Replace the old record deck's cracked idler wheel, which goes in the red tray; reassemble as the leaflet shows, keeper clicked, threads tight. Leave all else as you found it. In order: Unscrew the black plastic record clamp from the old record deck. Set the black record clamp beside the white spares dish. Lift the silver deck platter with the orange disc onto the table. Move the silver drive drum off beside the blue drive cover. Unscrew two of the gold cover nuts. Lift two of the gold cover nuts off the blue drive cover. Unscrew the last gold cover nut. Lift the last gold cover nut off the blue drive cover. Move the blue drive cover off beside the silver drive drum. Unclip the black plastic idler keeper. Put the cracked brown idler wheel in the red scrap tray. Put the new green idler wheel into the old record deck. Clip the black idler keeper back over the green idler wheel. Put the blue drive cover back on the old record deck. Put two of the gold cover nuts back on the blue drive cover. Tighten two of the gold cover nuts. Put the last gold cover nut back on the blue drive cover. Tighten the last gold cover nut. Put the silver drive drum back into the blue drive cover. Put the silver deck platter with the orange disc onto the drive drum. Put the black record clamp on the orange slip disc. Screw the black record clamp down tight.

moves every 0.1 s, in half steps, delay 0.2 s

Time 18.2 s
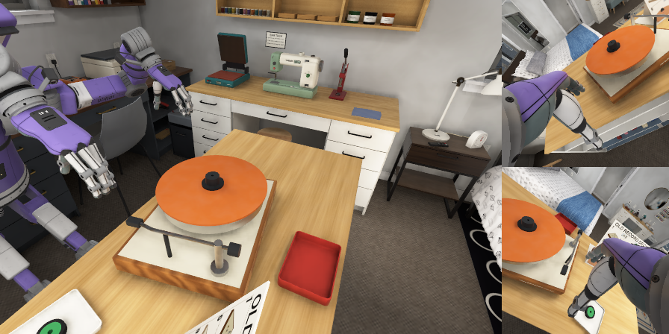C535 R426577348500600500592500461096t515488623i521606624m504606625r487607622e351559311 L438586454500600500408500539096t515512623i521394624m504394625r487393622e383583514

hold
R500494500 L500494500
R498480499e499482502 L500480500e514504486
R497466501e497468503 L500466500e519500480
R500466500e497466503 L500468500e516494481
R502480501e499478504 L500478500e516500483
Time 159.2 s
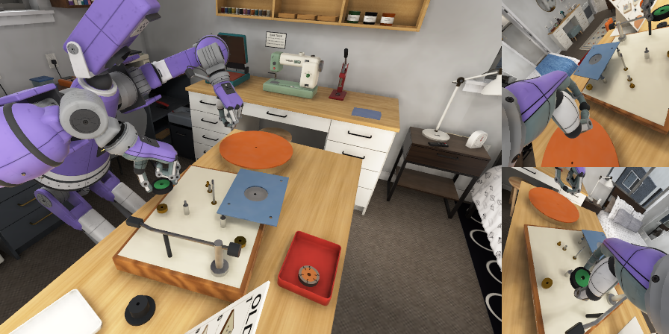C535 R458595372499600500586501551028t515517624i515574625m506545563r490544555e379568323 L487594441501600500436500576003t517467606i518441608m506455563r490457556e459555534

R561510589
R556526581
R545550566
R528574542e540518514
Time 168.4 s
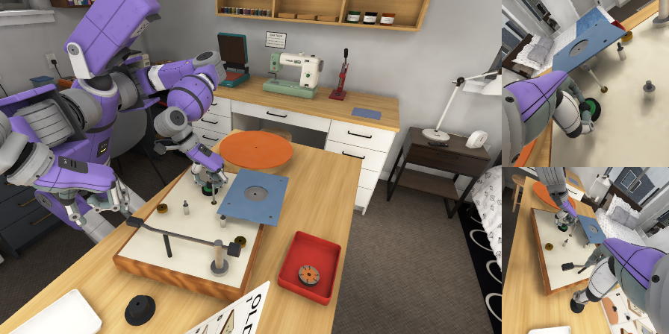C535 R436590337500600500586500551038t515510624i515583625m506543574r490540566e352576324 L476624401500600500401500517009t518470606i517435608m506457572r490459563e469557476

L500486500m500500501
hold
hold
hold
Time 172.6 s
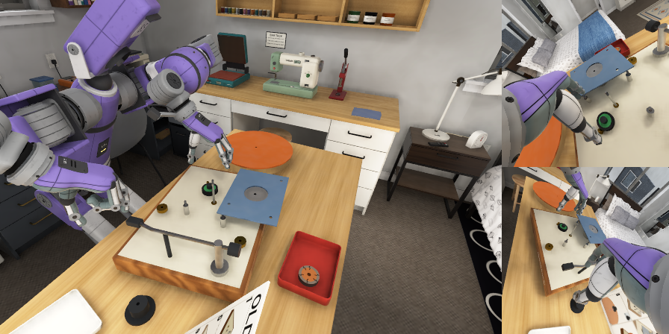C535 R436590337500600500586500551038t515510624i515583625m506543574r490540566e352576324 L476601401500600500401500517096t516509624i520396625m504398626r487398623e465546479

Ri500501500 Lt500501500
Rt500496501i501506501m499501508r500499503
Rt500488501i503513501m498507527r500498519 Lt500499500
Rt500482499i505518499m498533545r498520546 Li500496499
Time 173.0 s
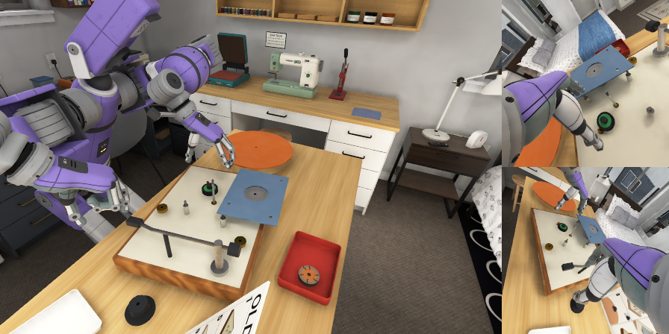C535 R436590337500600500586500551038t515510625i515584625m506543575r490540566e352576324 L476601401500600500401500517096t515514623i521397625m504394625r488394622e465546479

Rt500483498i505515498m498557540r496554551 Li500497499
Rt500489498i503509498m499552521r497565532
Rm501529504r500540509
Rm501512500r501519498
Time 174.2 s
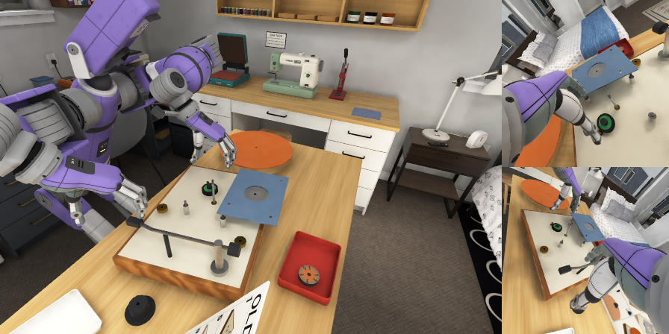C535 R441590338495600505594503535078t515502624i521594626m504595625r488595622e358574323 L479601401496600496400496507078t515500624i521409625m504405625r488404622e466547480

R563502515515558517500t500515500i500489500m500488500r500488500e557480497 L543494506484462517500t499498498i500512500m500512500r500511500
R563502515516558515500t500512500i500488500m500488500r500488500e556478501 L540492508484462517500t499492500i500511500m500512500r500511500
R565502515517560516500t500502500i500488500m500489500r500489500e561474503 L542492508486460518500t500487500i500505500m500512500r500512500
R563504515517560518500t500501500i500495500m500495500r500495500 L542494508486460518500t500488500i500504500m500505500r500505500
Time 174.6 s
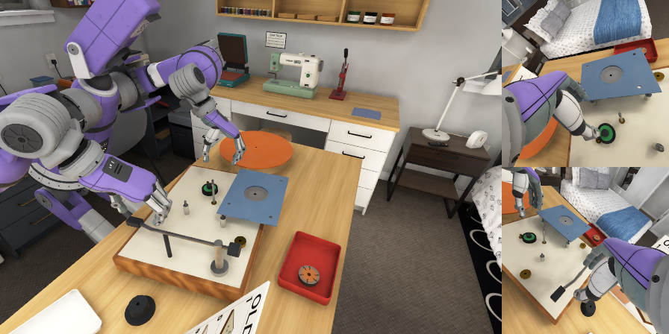C535 R455591342487597521599514495046t515519624i521581626m504580625r488580622e371570322 L488599402486597482404482480058t515495624i521424625m504420625r488418622e467550481

R562504517515558517500t500498500i500498500m500499500r500497500 L541490506485460516500t500489500m500504500r500506500
R560506516515558517500t501514497i500493498m500497499 L541494506485460516500t500495500i500504500m500502500e501504498
R560504516517558516500t500502500i500497500m500498500 L538494507486462518500t502477495i500515497m501509498
R560504516517558516500t501509498i500495499m500497499 L538492507486462518500t500497500i500499500m500501500
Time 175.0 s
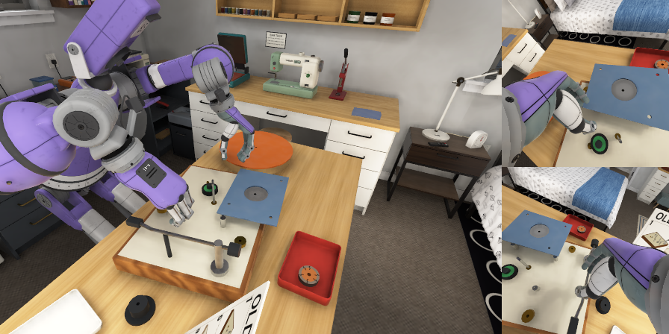C535 R468591346488591539585530456037t515521624i521573625m504572625r488572622e385565324 L496597403481592467417466455037t515481624i521430625m504429625r488427622e468552481

R562504517517560518500t502519494i500488497m500493498 L540494508484460517500t501488497i500504499m500503499
R560504516515558517500t500496501i500502501m500500501 L540494508485462516500t499508502i500492501m500496501
R560506518515558517500 L540492508487462516500
R560506518517560518500e563480536 L537494504486460518500
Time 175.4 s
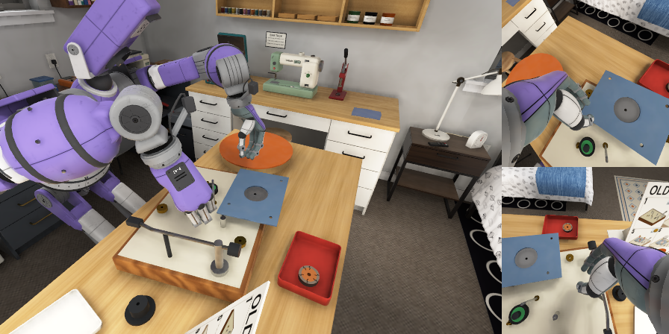C535 R482592350497584553554546430011t517538621i521562623m504566624r488571622e400562329 L505595404480585451438451439020t516469623i521435624m504433624r488429622e469555480

R558504517517558518500 L537496504487462516500
R556502516515556517500 L533502505488468514500
R553510517514552514500 L526512504489474511500
R546526514513544512500 L520530504493482506500
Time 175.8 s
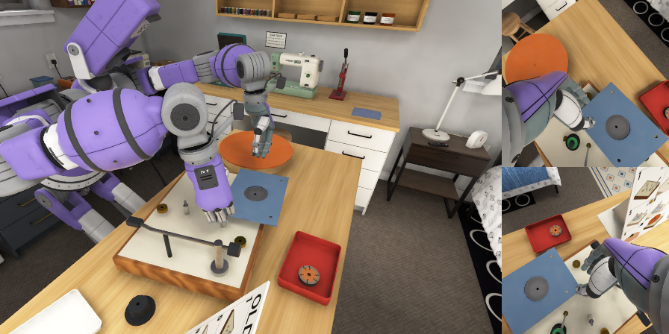C535 R495593354511578562514560422032t515524624i521570626m504570626r488571622e415559338 L513594404486577438464438430031t515476624i521430625m504430625r488429622e469557476

R533540509508530507500 L513542501497490503500
R518552503505516504500 L507544499
R509550499 L503534497e503510503
R503530499 L500520500
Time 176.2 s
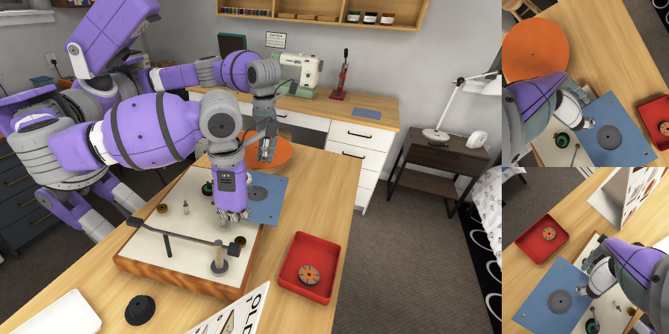C535 R504599357523574563487566426032t515523624i521570626m504570626r488571622e422562343 L517601405489574433476433430031t515476624i521430625m504430625r488429622e470562477

R500508500498500499500
hold
hold
R501516498 L501516496
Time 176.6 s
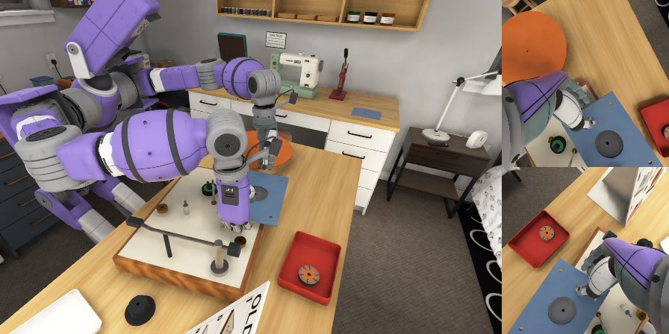C535 R505604357523574563487566426032t515523624i521570626m504570626r488571622e422563343 L517604404490574433476433430031t515476624i521430625m504430625r488429622e470562477

R501532498 L504532495
R502538501 L504538495
R503530503 L500530494
R504516510 L496516488
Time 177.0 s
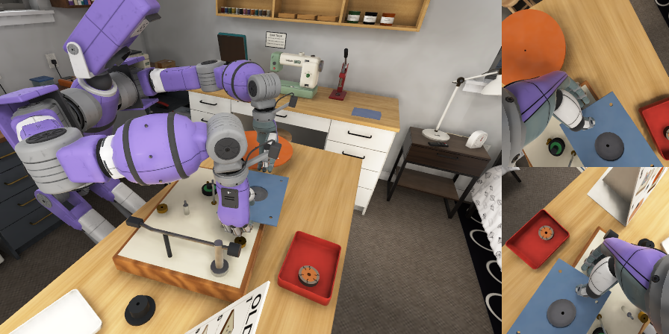C535 R505609356523574563487566426032t515523624i521570626m504570626r488571622e422566342 L518609404490574433476433430031t515476624i521430625m504430625r488429622e471565477

R504506517 L496506483500502500500
R504500512 L498502488
hold
R500500500
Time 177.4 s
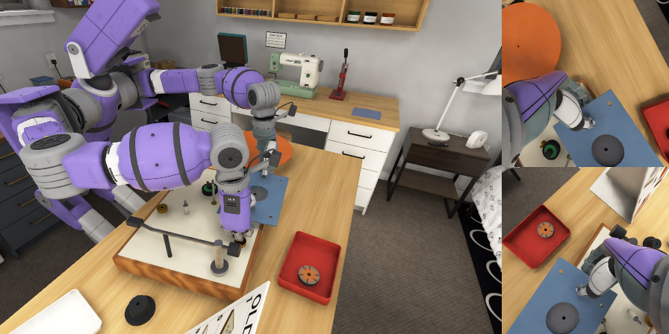C535 R506612359523574563487566426032t515523624i521570626m504570626r488571622e423567343 L517612401489574434475433430031t515476624i521430625m504430625r488429622e470566474

hold
Rt500504500i500495500m500496500r500497500 Lt500496500i500501500m500503500r500504500
Rt500506500i500493500m500494500r500495500 Lt500494500i500503500m500505500r500506500
Ri500493500m500494500r500495500 Lm500505500r500506500
Rt500505500i500493500m500494500r500495500 Lt500495500i500504500m500505500r500506500
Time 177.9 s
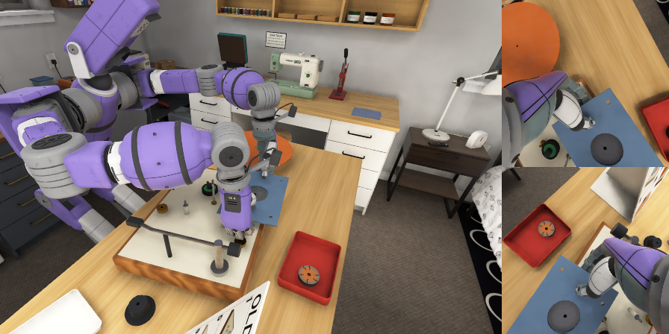C535 R506612359523574563487566426028t515525625i521568626m504568626r488569622e423567343 L517612401489574434475433430028t515474624i521431625m504431625r488431622e470566474

Rt500504500i500493500m500494500r500495500 Lt500496500i500504500m500505500r500506500
Rt500504500i500493500m500494500r500495500 Lt500496500m500505500r500506500
Rt499505500i500498499m500494499r500495500 Lt500496500i500504500m500505500r500506500
Rt499505500m500494500r500495500 Lt500496500i500504500m500505500r500506500
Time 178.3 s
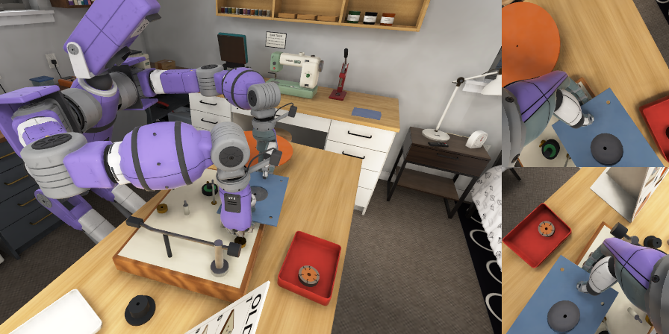C535 R506612359523574563487566426014t516531625i521560626m504560626r488563622e423567343 L517612401489574434475433430016t515468624i521435625m504438625r488439622e470566474

Rt499500500m500494500r500495500 Lt499500500m500505500r500501499
Rt500503499i500494499m500499499r500492500 Li500499500m500505500
Rt501508497i500491498m500499498r500498499 Lt500500499m500506499
Rt501513496i500490497m500499498r500498499 Lt500495499i500502500m500500499r500501500
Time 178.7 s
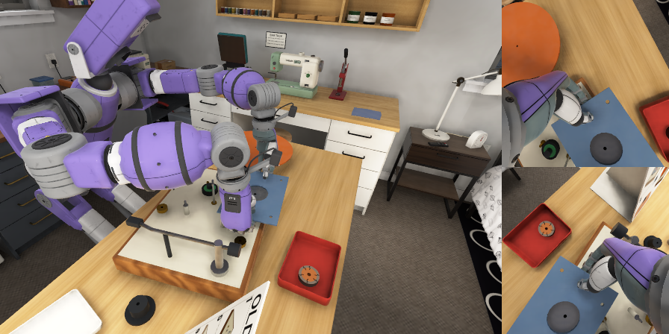C535 R506612359523574563487566426009t515533625i521560626m504555627r488557622e423567343 L517612401489574433475433430011t515467625i521438625m504444626r488443622e470566475

Rt501513496m500498498r500498499 Lt501490498i500505499m500501499r500501500
Rr500499499 Lt501487496i500507498m500502498r500502499
R500496500r500498499 L500494500m500504498r500504499
R500476500 L499476502t501490497i500507498m500505498
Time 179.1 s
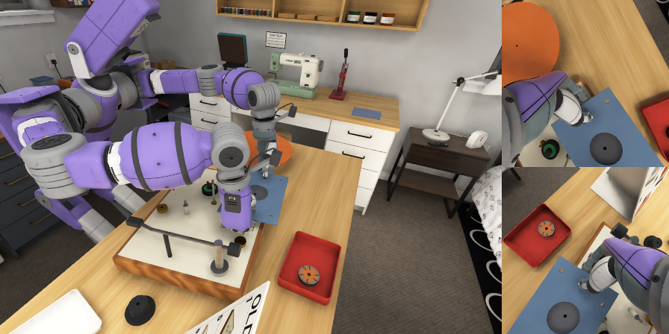C535 R506612359524574563487567427007t515535624i521558626m504555625r487556622e423567342 L517612401489574433475433430008t515464624i521438625m504444626r488442622e470566474

R496454500e502472505 L495454502
R483450504 L483448506r501504498
R467458508 L467458508
R445476512 L446476511
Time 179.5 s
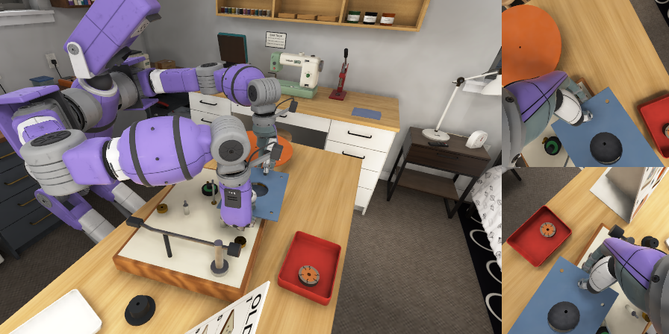C535 R506605359524574563487567427007t515535624i521558626m504555625r487556622e422563342 L517605401489574433475433430006t515463624i521439625m504445626r487443622e470562475

R429488515 L429490515
R415496518 L415498518502500501500t500490497r500502499e504490560
R410498520e430500461 L407500521e502486553
R420502517 L417504518e500492543
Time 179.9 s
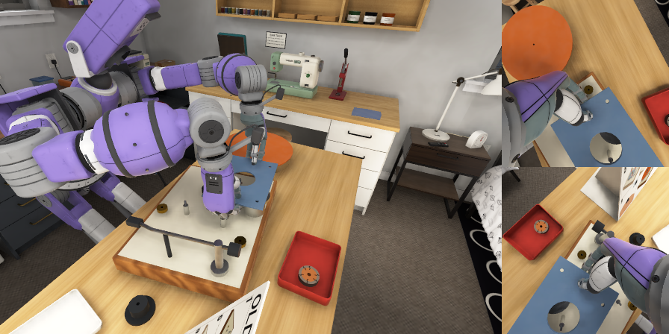C535 R493601362524574563487567427007t515535624i521558626m504555625r487556622e410563334 L504601404490573433475433430006t515463624i521439625m504445626r488443622e471560486

R441510513 L441510513502500501500e500498528
R467528508 L467528506
R486544503 L486544503
R497550501 L496550500
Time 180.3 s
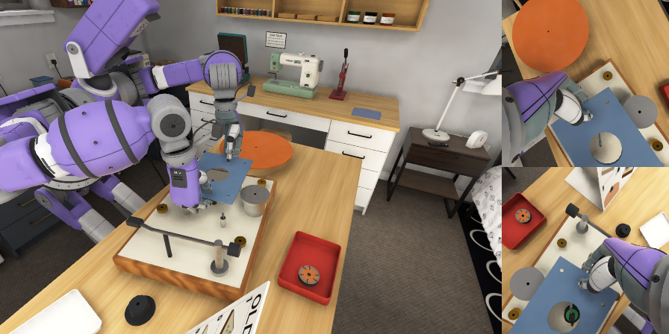C535 R478603365524574563487567427006t515535624i521558626m504555625r487556622e399565329 L489603407490573433475433430006t515463624i521439625m504445626r487443622e472560493

R500548500499498502500 L498548499
R500528500 L500530500
L500512500502500501500
R499500502
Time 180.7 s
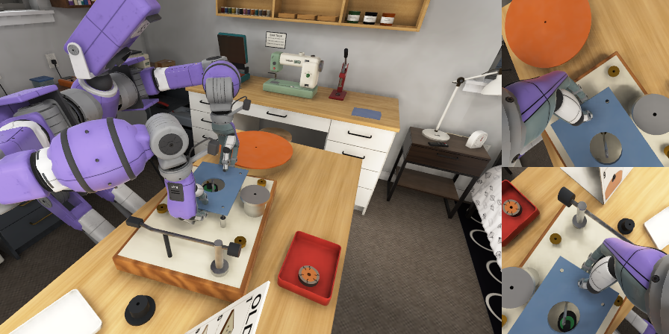C535 R477613365523574563487567427006t515536624i521558626m504555625r487556622e399568328 L488613407490574433476433430006t515463624i521439625m504445626r487443622e473565494

Lt500491497m501505497
R500500500 L498500499503500499500
R499504497499500497500t500510497i499490497r501497499 L499500497503500497500
R500508496500500496500 L498502495504500495500
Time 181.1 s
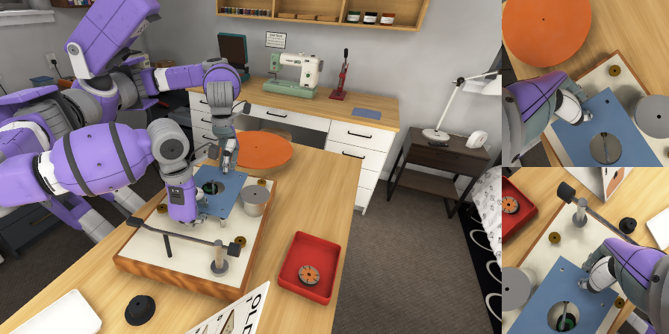C535 R477613365523574563487567427006t515536624i521558626m504555625r487556622e399568328 L488614407489574433476433430006t515463624i521439625m504445626r487442622e473565494

R499510497 L497506497
R498510499 L498510499
R499510502500500500500 L502512501
R500510500 L502510501
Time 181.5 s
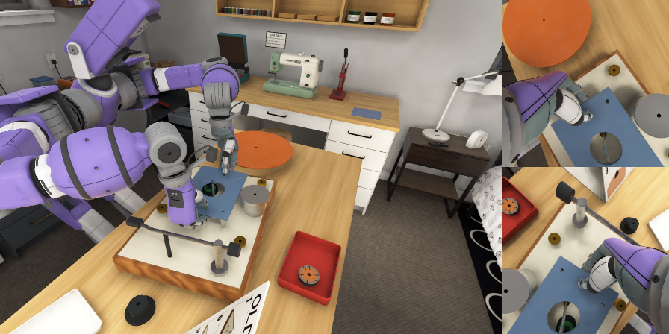C535 R477615365525573563488567427007t515536624i521559626m504556625r488556622e397569327 L488615407491575434475434429006t515463624i521439625m504444626r487442622e473565493

R500510500 L500510500501500498500
R500510500 L498512499
R500512500 L500512500
R500510500 L500510500
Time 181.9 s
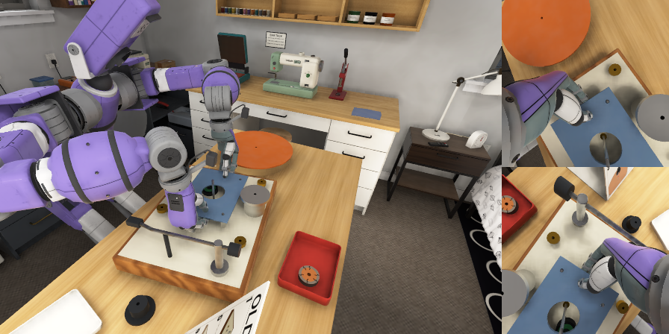C535 R477617365525573564488568427006t515536624i521558626m504556625r488556622e397570327 L488617407492575434474434429006t515463624i521439625m504444626r487443622e473566493

R499506502 L500506500
hold
hold
R500502500t500505499i500495499m500499500r500498499 Lt500496499i500504499m500503499r500501500
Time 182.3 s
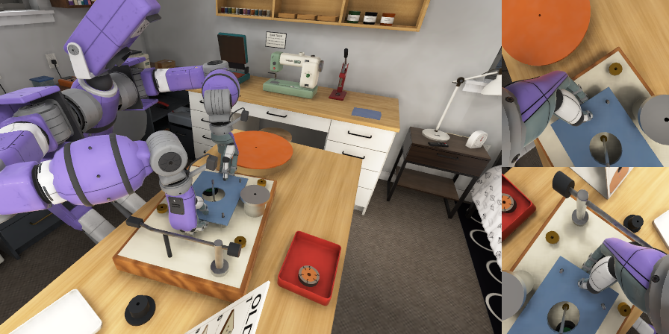C535 R477619365525573564488568427006t515535624i521558626m504555625r488555622e397571327 L488619407492574434474434429007t515463624i521439625m504444626r487443622e473567493

Rt500501500i500500501m500501500r500501500 Lt500499500i500501500m500501500r500501500
Rt500499500i500501500 Lt500501500i500499500m500499500r500499500
Rt500499500i500501500m500502500r500502500 Lt500502500i500498500m500498500r500498500
Rt500498500i500502499m500502500r500502500 L500500500500500500500t500502500i500498500m500497500r500497500
Rt500497500i500503499m500503500r500503500 Lt500503500i500498500r500497500
Rt500491500i500509499m500509500r500511500 Lt500510500i500492499m500489499r500491500
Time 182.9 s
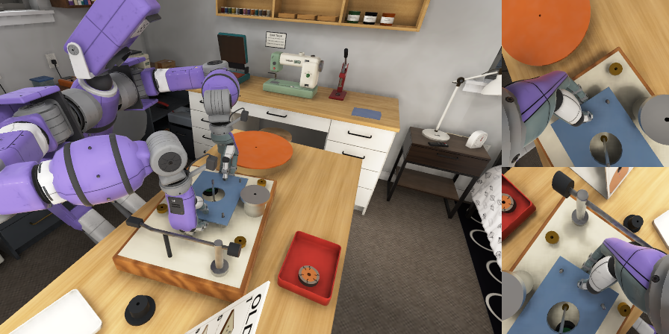C535 R477619365525573564488567427010t515533624i521560627m504557625r488557622e397571327 L488619407492575434474434429011t515465624i521436626m504442626r487441622e473567493

Rt500488499i500509499m500511500r500512500 Lt500511500i500493500m500489499r500491500
Rt500491500 Lt500507500i500496500
Rt500498500i500502500 Li500501500
Rt500502500
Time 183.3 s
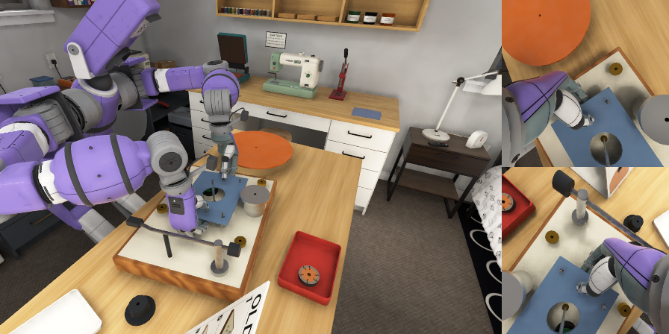C535 R477619365524573563488567427029t515523624i521568625m504567625r488568622e397571327 L488619407492575434474434429029t515475624i521429625m504432625r487432622e473567493

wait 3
R499500497 L501500503
R498500495 L502500505
R497500490 L501500509
R498500488 L502500512
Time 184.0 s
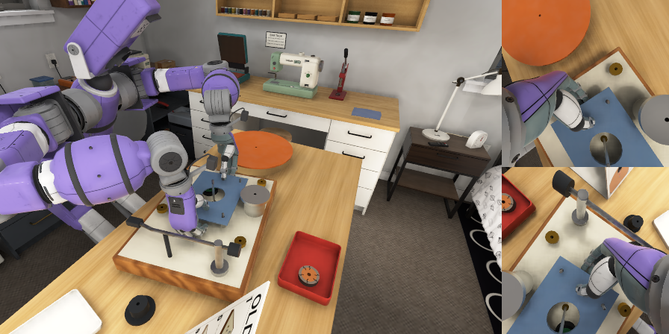C535 R477619364525573563488567427030t515524624i521569625m504569625r488570622e397571327 L488619407492575434474434429030t515476624i521431625m504430625r487430622e473567494

R497496490 L502498512
R497492492e494492498 L503492508
R497480497e494486500 L500480504e500492500
R496464499e498490499 L497464501e496476500
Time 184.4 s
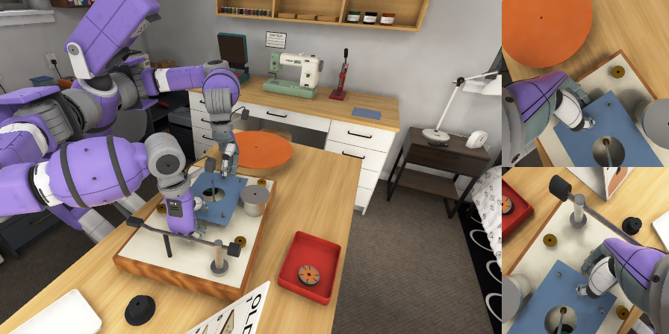C535 R476619362525573563488567427030t515524624i521569625m504569625r488570622e396571326 L488618409492575434474434429030t515476624i521431625m504430625r487430622e473567496

R495446502e501484503 L494448500
R496430505e499470504 L493428497
R497432507e504470506 L493432497
R497442507e507484505 L494442498
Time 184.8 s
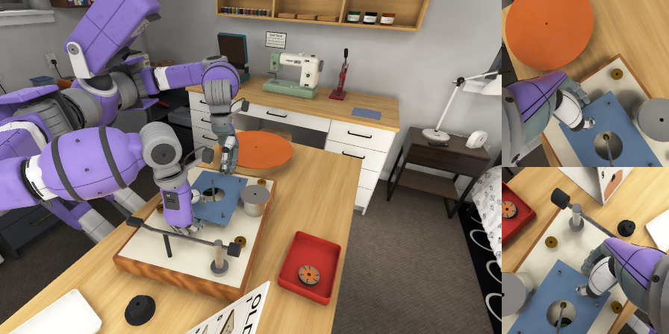C535 R475610362525573563488567427030t515524624i521569625m504569625r488570622e396566327 L488609410492575434474434429030t515476624i521431625m504430625r487430622e472560496

R498464506e503488503 L497464497
R499486502e501492503 L499484497
L498498499
hold
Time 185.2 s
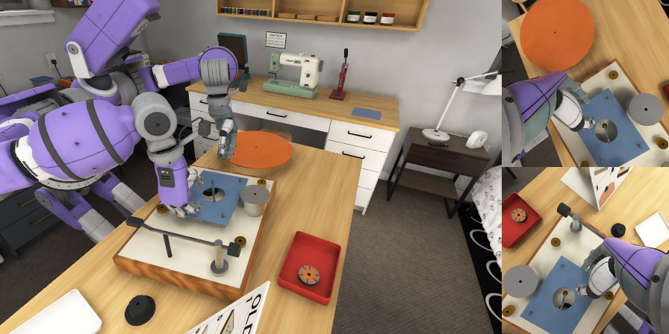C535 R475599364525573563488567427030t515524624i521569625m504569625r488570622e396563328 L487599409492575434474434429030t515476624i521431625m504430625r487430622e471557494

hold
Rt500499501i500502501
Rt499492502i499511502m500492496r500495497
Rt500479502i497523501m501481479r501478485
Rt500470499i495530498m502475461r502472467
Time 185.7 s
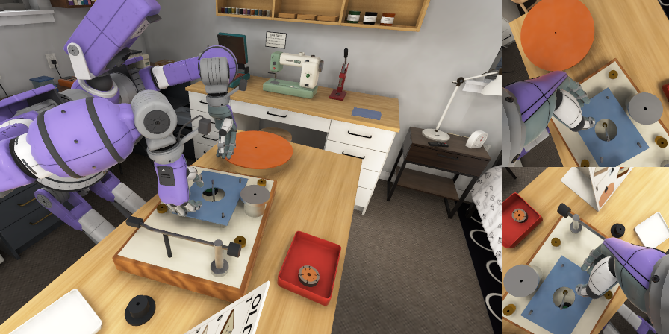C535 R475599363525573563488567427032t515523625i521571626m504569625r488570622e396563328 L486599409492575434474434429030t515476624i521431625m504430625r487430622e471557494

Rt500473497i495524496m502485459r502477454
Rm501495476r501493464
Rt500493498m500499491r500499482
Rm500500495r500499494
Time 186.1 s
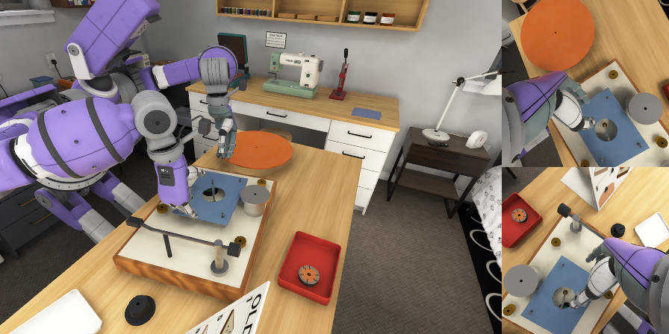C535 R475599363525573563488567427067t515492624i516603624m506544581r490539579e396563328 L486599409492575434474434429030t515476624i521431625m504430625r487430622e471557494

Rr500500496
hold
Lt500502501i500497501m500502499
Lt499511502i498487502m500513492r500506497
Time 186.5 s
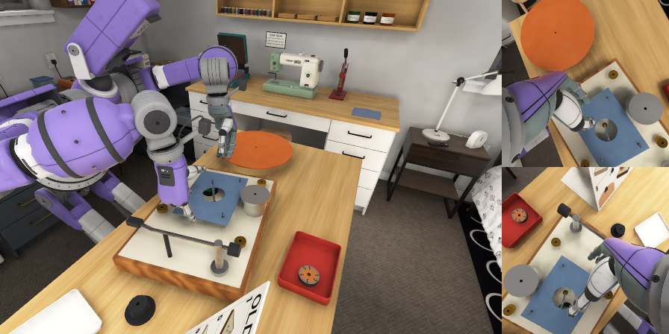C535 R475599363525573563488567427072t515488623i515605623m506544575r490540567e396563328 L486599409492575434474434429030t515476624i521431625m504430625r487430622e471557494

Lt500524501i496474501m501524474r501521482
Lt500531499i495470498m501522460r502529462
Lt501525497i496478496m502512462r503522455
Lt500514497m501501479r501507465
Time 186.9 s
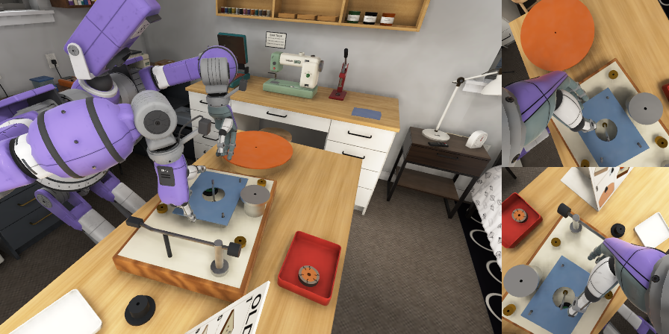C535 R475599363525573563488567427072t515488623i515605623m506544574r490540566e396563328 L486599409492575434474434429047t515492626i519411627m505450606r488446610e471557494

Lm501500491r501500486
Lm500500496r500500494
Lr500500497
hold
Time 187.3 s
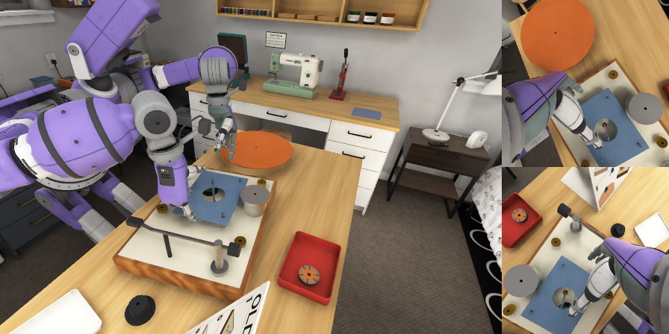C535 R475599363525573563488567427072t515488623i515605623m506544574r490540566e396563328 L486599409492575434474434429071t515512623i516395624m506456576r490460569e471557494

R497500501499492497500t500511502i500488502 L504500500501506498500t500490501i499512502
R491502505495478491500t500516502i500482502 L509502499504514495500t500484501i499518502
R488504508490464487500t500515501i500484501 L515504500506522490500t500485501i500517501
R483506510487452484500t500511500i500488500 L522504498510530487500t500488500i500512500
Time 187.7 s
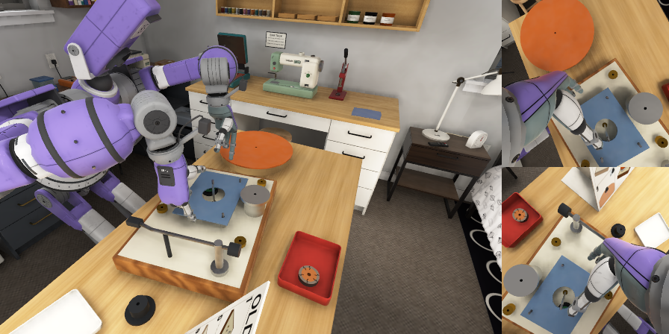C535 R474599364523573564492567426062t515494624i515598625m506544574r490540566e395564327 L487599409490575435471435430062t515506624i515402625m506456574r490460566e471557494

R480506511487446484500t500509500i500495500 L524504499510536485500t500492500i500501500
R480504511487444484500t500506500i500495500 L525504497511538483500t501482499i501515499m500500499r500499499
R480504511486444481500t500504500i500496500 L525506497511540483500t500498500i500503500m500500501r500499500
R480504513486444481500t500503500i500496500 L525506497511540483500t500499500i500502500m500500501e499494493
